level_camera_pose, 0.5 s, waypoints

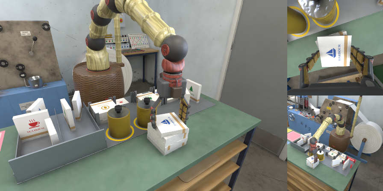R 98 360 511, 0 100 0, 96 0 29, 106. Base. Camera 456, 0 43 90, 100 -1 0
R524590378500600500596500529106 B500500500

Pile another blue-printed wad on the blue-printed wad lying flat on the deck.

R525585382500600500593500537096
